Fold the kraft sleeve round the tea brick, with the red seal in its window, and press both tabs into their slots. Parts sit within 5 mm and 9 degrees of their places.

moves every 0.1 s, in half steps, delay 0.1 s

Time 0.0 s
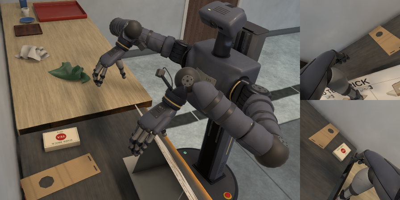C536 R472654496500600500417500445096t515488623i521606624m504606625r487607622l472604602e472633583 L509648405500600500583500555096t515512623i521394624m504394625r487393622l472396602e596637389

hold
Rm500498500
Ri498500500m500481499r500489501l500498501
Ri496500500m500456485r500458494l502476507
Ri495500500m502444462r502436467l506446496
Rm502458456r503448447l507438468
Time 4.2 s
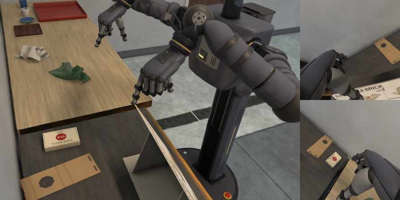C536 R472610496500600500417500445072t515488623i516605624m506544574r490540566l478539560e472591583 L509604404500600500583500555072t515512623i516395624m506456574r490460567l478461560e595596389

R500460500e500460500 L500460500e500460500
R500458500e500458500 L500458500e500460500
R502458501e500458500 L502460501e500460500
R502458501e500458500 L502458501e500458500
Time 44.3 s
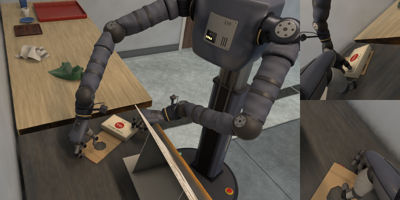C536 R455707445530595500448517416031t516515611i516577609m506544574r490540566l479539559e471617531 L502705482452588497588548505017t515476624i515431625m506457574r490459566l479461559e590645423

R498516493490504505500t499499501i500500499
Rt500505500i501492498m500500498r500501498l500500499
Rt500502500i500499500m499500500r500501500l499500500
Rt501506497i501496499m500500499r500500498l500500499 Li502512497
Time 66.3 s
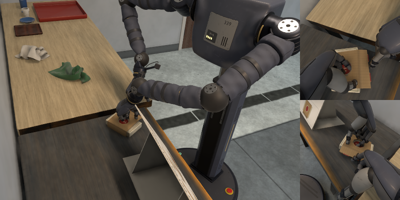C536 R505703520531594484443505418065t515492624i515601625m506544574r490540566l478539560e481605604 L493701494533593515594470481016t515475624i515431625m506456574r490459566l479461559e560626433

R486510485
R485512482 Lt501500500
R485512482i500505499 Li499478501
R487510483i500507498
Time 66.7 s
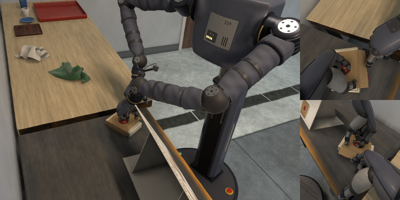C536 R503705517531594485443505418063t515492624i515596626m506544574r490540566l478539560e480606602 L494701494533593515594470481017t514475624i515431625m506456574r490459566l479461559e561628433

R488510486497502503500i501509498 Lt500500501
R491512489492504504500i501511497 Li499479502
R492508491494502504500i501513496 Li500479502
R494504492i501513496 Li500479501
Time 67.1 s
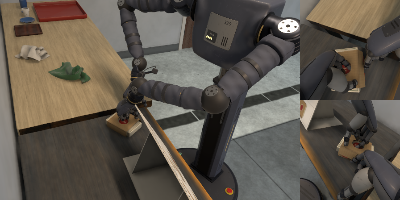C536 R502707515529594482442502419063t515492624i515596626m506544574r490540566l478539560e480609601 L494701494533593515594470481016t515475625i515431626m506457574r490459566l479461559e561628433

Ri501513495 Lt500501500
Ri501514495
Ri501515495 Lt500501500
hold
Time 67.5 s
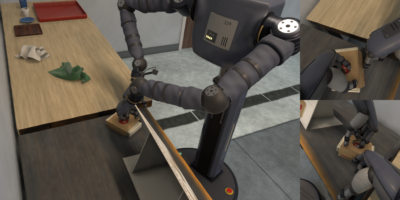C536 R502708515528594482442502419063t515492624i515597626m506544574r490540566l478539560e480610600 L494701494533593515594470481017t515475625i515431626m506456574r490459566l479461559e561627433

R493498496i501515494
hold
hold
Lt500501500
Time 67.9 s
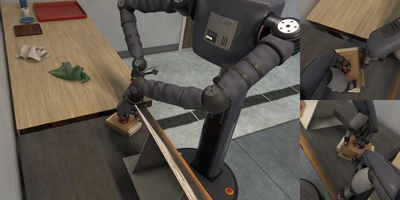C536 R502708515528594482442502419066t515492624i515603625m506544574r490540566l478539560e480610600 L494701494533593515594470481017t515475625i515431626m506456574r490459566l479461559e561627434

L506520502501500498500
R495500496497500501500i500509496 L508522502502498507500e520526496
R497502497495502503500 L510524501501498515500e537540491
R497502497 L510524501503496516500e535536490
R496502499i500509497 L508522501502496513500t499502500e528526492
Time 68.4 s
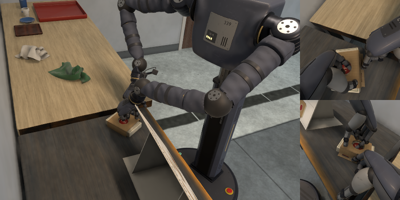C536 R502708515528594481442500419066t515492624i515603625m506544574r490540566l478539560e480610600 L494701494526595516596477482017t516475624i515431626m506456574r490459566l479461559e565631432

R494502498i500508497 L506522502501498509500e518518495
L503522503501500504500i499480500
hold
Ri500506498 L504522501
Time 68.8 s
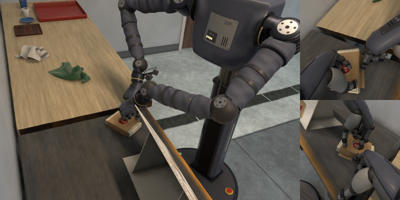C536 R502708515527594480441500419067t515492624i515604624m506544574r490540566l478539560e481611601 L494701494517597518598486484018t514476624i515428626m506456574r490459566l479461559e569634429

Ri500505498 L504522501501500496500t501497500i500501500
Lt502489498i501513498m500500498r500500498l500500498
R495500496500500500500i500504498 Lt503480495i503524494m500500497r500500497
R495500496 L504520499499500496500t504473492i504529491m500500497l501500497
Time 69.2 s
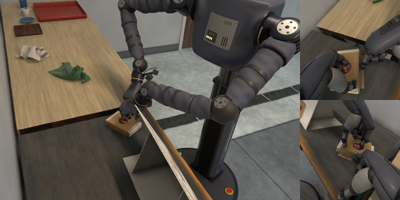C536 R502708515527594480441500419067t515492624i515604624m506544574r490540566l478539560e481611601 L494701494516597518598486484019t513476624i515427625m506456574r490459565l479461559e569634429

R495502496 L504520501500502494500t503476493i504521493m500500497r500500497
R495502496i500505499 Lt501488497i502512497m500500497r500500497l501499498
R494502494 L507516504499502496500t499503502i501504500m500500497l500500498
R494500492i499505498 Lt498511505i499497502m500500497r500500497l500500498
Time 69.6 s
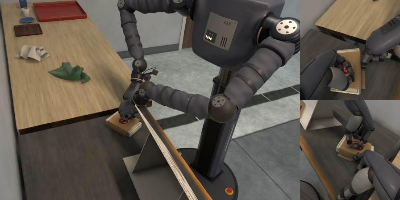C536 R501708515528594480442500419065t515492624i516601625m506544574r490540566l478539560e481611601 L493702494519597518597484484000t518456619i517442622m507457569r490460562l479461556e568633430

R494500492 Lt498509504i499499501m500500497l500500498
R494502494 Lt498510504i499498501m500499498r500499498l500499498
R494502494i499507498 Li500498501l500499499
Ri499506498 L510516501501500498500t498511504m500500501r500499501l500500501
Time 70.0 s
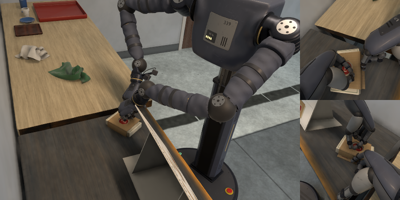C536 R501708514527594480442500419063t515492624i515598625m506544574r490540566l478539560e480611600 L493702494519597517597483484000t517456620i516442623m507456566r490460559l479460553e568633430

Ri499505499 L512518502501500503500t498516504i499492502m500500503r500500502l500500502
R495504496i499505499 L512518502503500505500t498511504i499497502r500500503l500500503
R496504499i500504499 L510518501501500503500t499516504i500492502m500500503l501500502
L510518501500500500500m500500503r500500502l501501502
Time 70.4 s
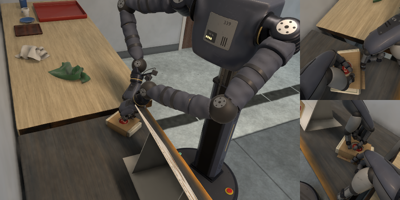C536 R501708513527594479442499419063t515492624i515596626m506544574r490540566l478539560e480611600 L494702494516597518598487484000t516458620i515437625m507456568r490459560l478460555e569634429

Ri500504499 L508520502500500500500i500496500r500500502
R498502499i500503500 Lt499516504m499500502l500501502
Ri499502500 Lr500500502
Lm500500501
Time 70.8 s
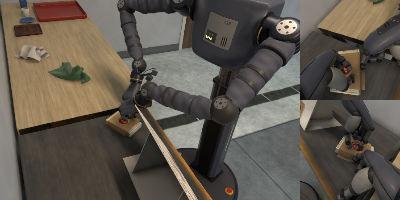C536 R501708514527594480442499419063t515492624i515596626m506544574r490540566l478539560e480611600 L493702494515597519598488484000t516460620i515434625m507456571r490459563l479461557e570635429

Li500498500
Ri500502499 Lm500500501
R498500499 L511518499499500496500
R497500497i500503499 L509518499500500494500
R496500494 L509518499500500494500
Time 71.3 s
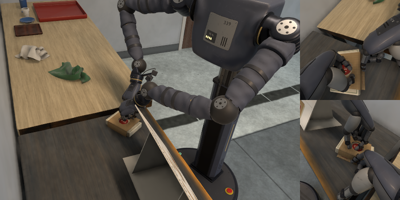C536 R501708513527594480442500419062t515492624i515595626m506544574r490540566l478539560e480611600 L494702494515597518598488484001t516461620i516433625m506456572r490459564l479461558e570634429

R496500494i500503500
R496500494 L508518501499500496500
R496500494i500503499
R496500494i500504499
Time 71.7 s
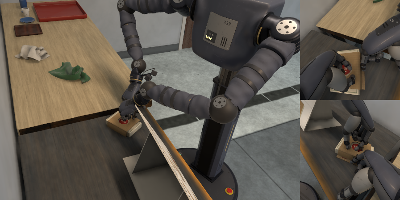C536 R500708513527594480441500419061t515492624i515593627m506544574r490540566l478539560e480611600 L494702494517597518598486484004t516463621i516433625m506456572r490459564l479461558e569634430

R496500494i500506498
Ri500508498 L511518499500500500500
hold
Ri500509498
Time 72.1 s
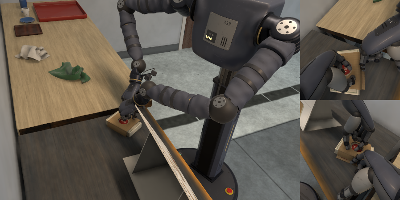C536 R500708513528594480441500419060t515492624i515591627m506544574r490540566l478539560e480611599 L494702494517597518598486484004t516464621i515433625m506456572r490459564l479461558e569634430

hold
hold
R498500499 L508518501500502494500
R501498503 L506518500499502491500
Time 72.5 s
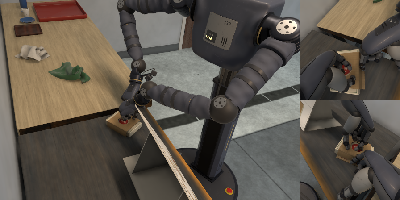C536 R500708513528594480441500419061t515492624i515592627m506544574r490540566l478539560e480611599 L494702494517597518598486484005t516464621i515432625m506456572r490459564l479461558e569634430

R501498504 L506516500498502487500
R503496505 L506516500499502485500e493504516
Ri500504499 L506516500498502487500e496512518
R502498501i499504499 L508516501499502489500t500503501i500498501m500500502r500500502l500500502e497512516
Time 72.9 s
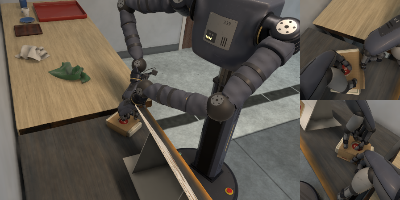C536 R501708514528594480442500419062t515492624i516595626m506544574r490540566l478539560e480611600 L493702494524596517596479483014t515474624i516433624m506456572r490459564l479461558e567633432

R500498500i499503500 L508516501499502491500e501508511
Li499497501
Ri500502500 Li499496502
Ri500503499 Lr500501500
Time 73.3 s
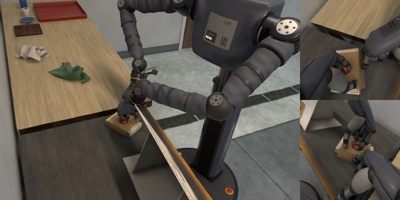C536 R501708514527594480442500419062t515492624i515595627m506544574r490540566l478539560e481610601 L493701494526595517596477482016t515476625i515433624m506456574r490459566l478461560e567634433

Ri500504498 L498500499500500500500
Ri500506498 Li500495502
R500500500i500507498
Ri500505499 L502504501i500496501
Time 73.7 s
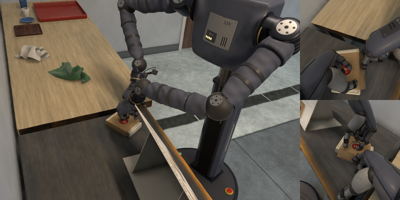C536 R501708514527594480441500419062t515492624i515595626m506544574r490540566l478539560e481610601 L493701494525595517596477482017t515476625i515432626m506456574r490460566l478461560e567634433

hold
Ri500503500 L504508501
R499500497i500502500 L510518501499500496500
R499498497500498500500i500502500 L516524501501502492500i499495500
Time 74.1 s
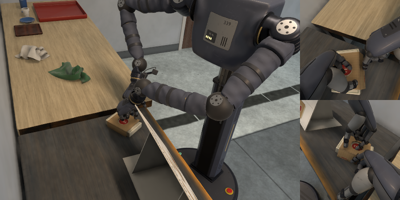C536 R501708514527594480441500419063t515492624i515596626m506544574r490540566l478539560e481610601 L493701494525595517596477483017t515476625i515431626m506456574r490460566l478461560e567634433

L516526501
R499500497 Li500496500
hold
Ri501504499
Rt500496499i501509497 L515524501500500494500
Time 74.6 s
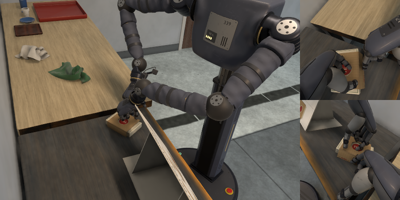C536 R501707514528594480442500418062t515492624i515595627m506544574r490540566l478539560e480610601 L493701494526595517596477482018t515476625i514430625m506456574r490460566l478461560e567634433

R498502499i501510497 L515524501499500496500
R498502499497502501500i501511497 L515524501501498498500i501498502
R499502497 L515524501501498498500
R499502496497502501500 L515524501499500497500
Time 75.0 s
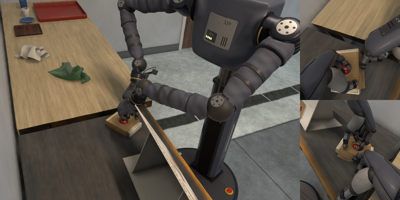C536 R501707514528594480442500419066t515489623i516597626m506544574r490540566l478539560e481610601 L493701494525595517596478482018t515476625i515430625m506456574r490460566l478461560e568635433

R497502495497500501500i500506498
R496502494497500501500 L513526500
L513526500500500494500
Ri500506499
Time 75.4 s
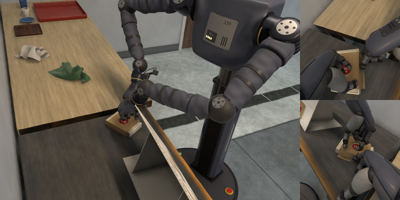C536 R501708514526594478441498419068t515488623i515599625m506544574r490540566l478539560e481611601 L493701494522596517597481483018t515476625i515430626m506456574r490460566l478461560e569635432

Ri500505499
Li500498501
Ri501505498
Li500498500
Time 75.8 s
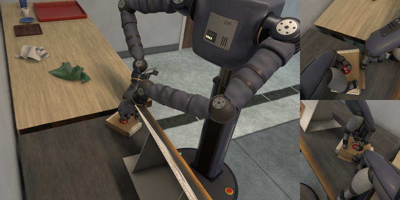C536 R501708514526594478441497419068t515488623i515598626m506544574r490540566l478539560e481611601 L493701494521596518597482483018t515476625i515430626m506456574r490460566l478461560e569635432

hold
hold
Ri500504499 Li500499501
hold
Ri500503500
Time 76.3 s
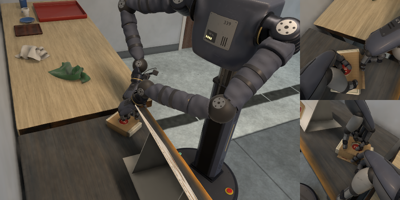C536 R501708514526594478441497419067t515488623i516598625m506544574r490540566l478539560e481611601 L493701494521596518597482483018t515476625i515430625m506456574r490460566l478461560e569636432

Ri500502500
hold
hold
Ri501502499
hold
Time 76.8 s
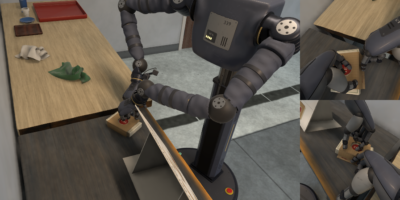C536 R501708513526594478441497419067t515488623i515597626m506544574r490540566l478539560e481611601 L493701494521596518597482483018t515476625i515430625m506456574r490460566l478461560e569635432

Li501500502
hold
Ri500503500 Li500500501
Ri500502500
Li500499500
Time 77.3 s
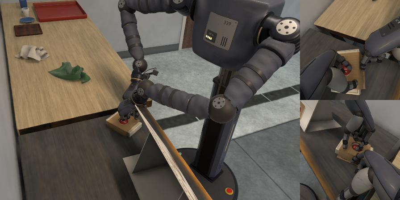C536 R501708513526594478441497419066t515488623i516596626m506544574r490540566l478539560e481611601 L493701494521596518597482483017t515476625i515431626m506456574r490460566l478461560e569635432

R498502499500500500500
Ri500502500
hold
hold
hold
